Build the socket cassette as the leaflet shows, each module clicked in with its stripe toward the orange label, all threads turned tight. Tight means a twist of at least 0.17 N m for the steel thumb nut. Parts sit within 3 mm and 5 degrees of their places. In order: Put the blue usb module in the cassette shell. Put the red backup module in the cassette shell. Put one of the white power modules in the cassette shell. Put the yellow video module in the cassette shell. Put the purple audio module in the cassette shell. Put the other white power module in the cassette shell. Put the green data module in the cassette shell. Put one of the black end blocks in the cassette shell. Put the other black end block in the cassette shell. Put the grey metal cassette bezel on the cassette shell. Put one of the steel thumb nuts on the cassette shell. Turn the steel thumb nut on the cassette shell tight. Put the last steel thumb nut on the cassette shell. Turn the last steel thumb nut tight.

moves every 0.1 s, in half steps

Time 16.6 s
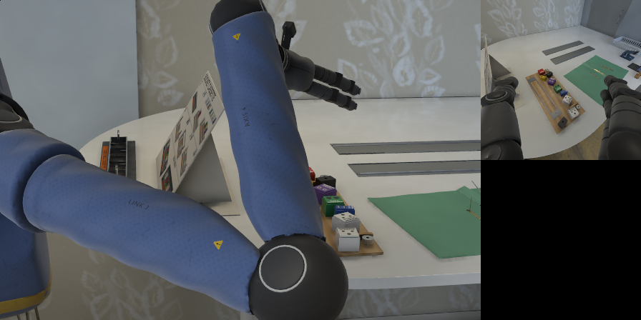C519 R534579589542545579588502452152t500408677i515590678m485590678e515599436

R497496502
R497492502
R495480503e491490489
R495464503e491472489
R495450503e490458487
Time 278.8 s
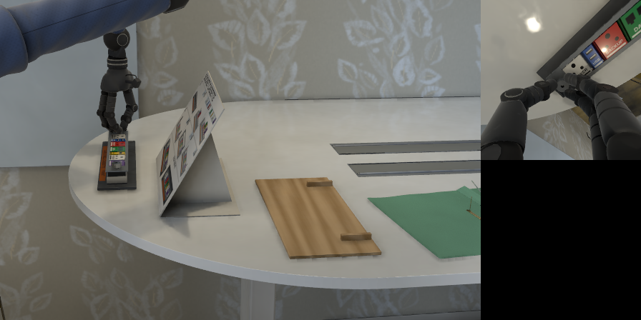C519 R413651768499600499431499428011t500482676i515514677m485517678e457538673

R496494498500600500500
R496494498500600500500
R497494499498596501500
R496494500498592501500e506524499
R496494500500588500500e501492497
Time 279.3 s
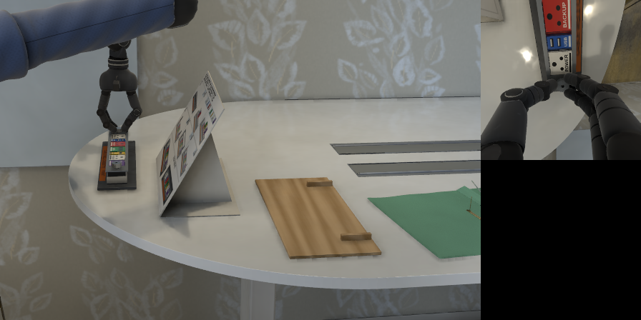C519 R413651768498600499400498508011t500482676i515514677m485517678e460547672

R496494500500586500500e501490497
R496494500500586500500
R496494500500584500500e498478497
R496494500500580500500e484434500
R497494502500558500500e482438501
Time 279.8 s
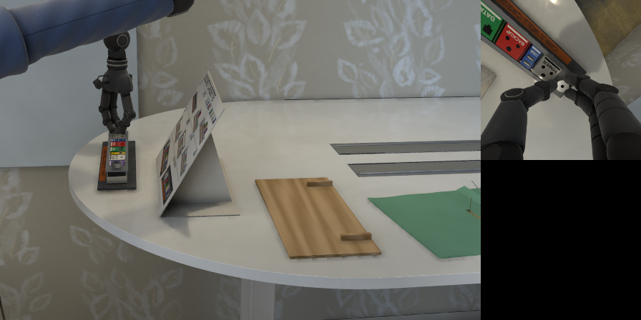C519 R413651767499600501432499574011t500482676i515514677m485517678e459540672

R497494502500534500500e488466503
R499494503500522500500m500478490e495480499
R499494503500518500500e494484501
R499498498500496500500e501508502
hold
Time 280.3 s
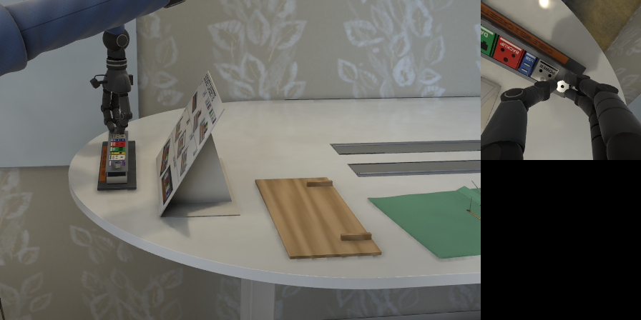C519 R413651767499600500441499581011t500483676i515514677m485517678e457535672

hold
hold
hold
R497498499500510500500e494486501
R497498499500522500500e489474502
R497498499500528500500
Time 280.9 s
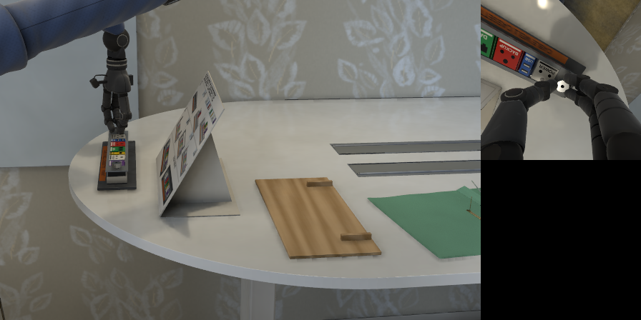C519 R413651767499600500447499585011t500483676i515514677m485517678e456532672

R497498499500530500500
R497498499500530500500e503508501
R497498499500528500500e497494502
Ri500485494m500476490
R498498501500506500500
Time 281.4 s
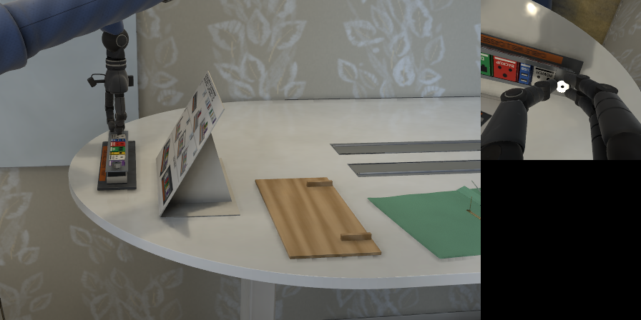C519 R412651767499600501467499594010t500483676i515513677m485518678e456532672

hold
hold
R497498499500500500500
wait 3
R497498499500500500500
hold
hold
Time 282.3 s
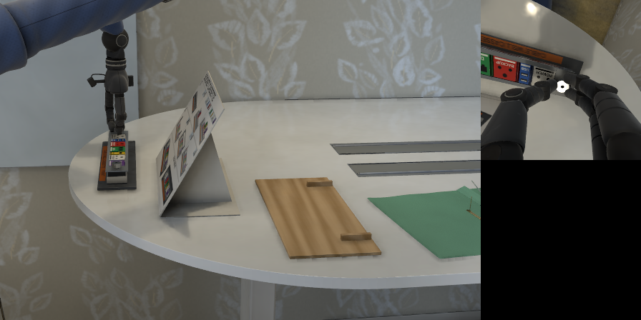C519 R412651767499600501467499594011t500482676i515513677m485518678e456532672

hold
Rt500518492i500490496m500483493
R497498499500502500500t500505498i500497499m500495498
R500498500t500499500i500501500m500501500
R500498500500502500500t500498500i500502500m500502500
Rt500497500i500503500m500503500
Rt500496500i500505500m500504500
Rt500486500i500517500m500512500
Rt500475500i500524500m500519500
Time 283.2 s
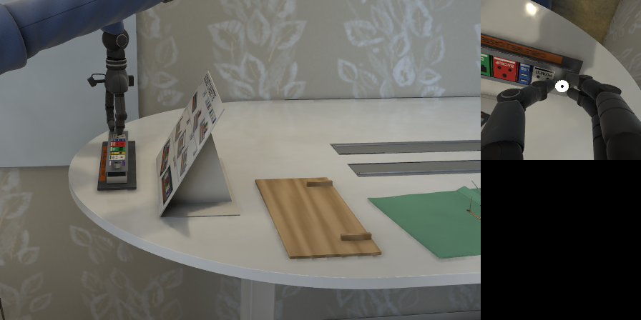C519 R413651767499600501468499595025t500475676i515521678m485524679e456532672

Rt500466499i500530500m500524500
Rt500466497i500522500m500520499
Rt500484499i500512500
Rt500501501
Rt500509502m500502500
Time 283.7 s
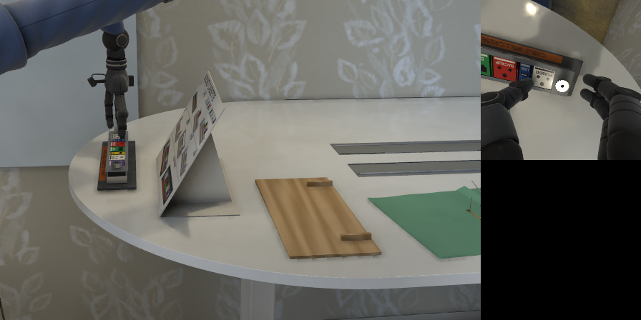C519 R413651767499600501468499595087t500440675i515550678m485550678e456532672

R497496499
R497492499
R497488499t500502500
R498480497
R497456495503500498500
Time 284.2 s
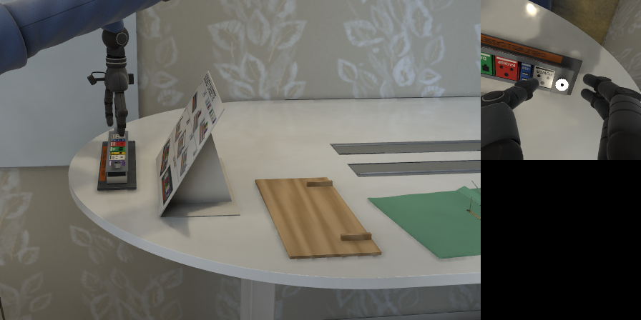C519 R413649767499600501468499595080t500448677i515550678m485551678e456531672

R496430489508500498500
R492410479517500497500e525448448
R490402471526500493500e537442426
R489404462534500491500e545448412
R488416456539500491500e547460408
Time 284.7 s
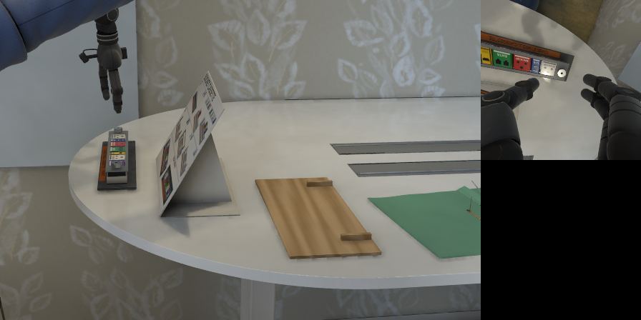C519 R411627762505598520467483593080t500448677i515550678m485551678e463517656

R487444459537500492500
R488470468531500493500
R492490479520500495500
R494496490512500497500
R493500497506500499500
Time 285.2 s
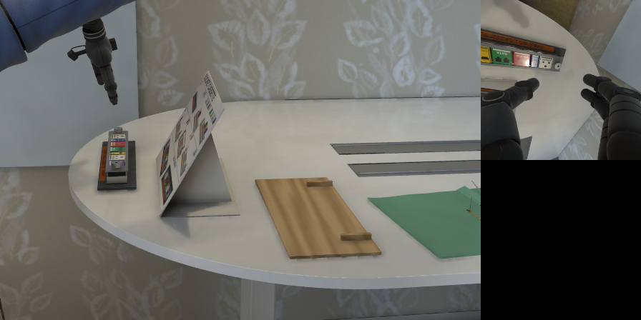C519 R409618755511590543466463586080t500448677i515550678m485551678e470514642

hold
hold
hold
hold
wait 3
R495500503
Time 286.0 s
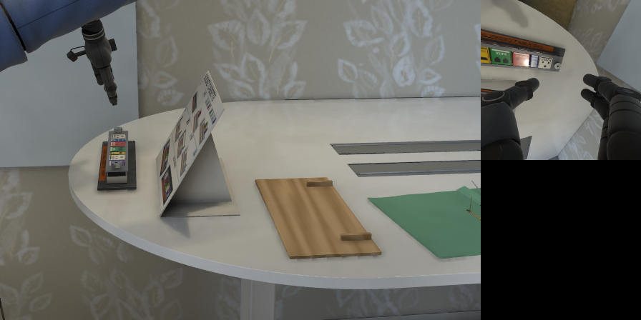C519 R409618755511589544466462586080t500448677i515550678m485551678e470514642

hold
R495498503
hold
hold
hold
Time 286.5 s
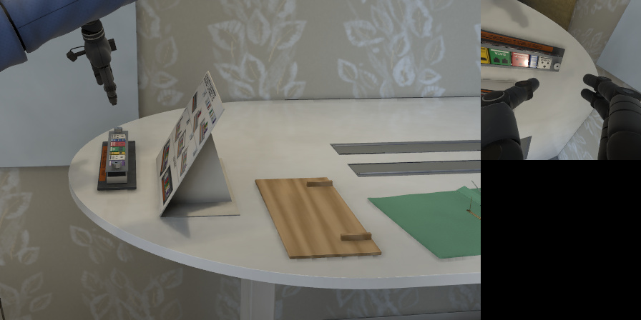C519 R409619755511589544466462586080t500448677i515550678m485551678e470514642

hold
hold
hold
hold
hold
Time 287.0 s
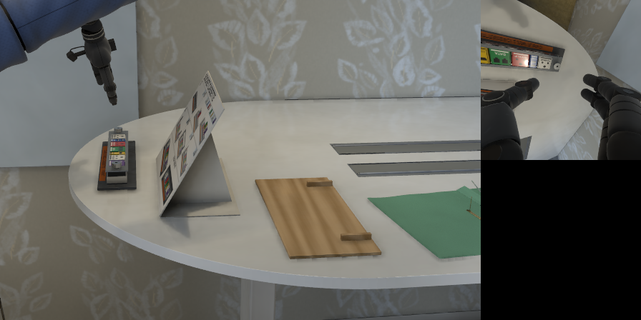C519 R409618755511589544466462586080t500448677i515550678m485551678e470514642

done
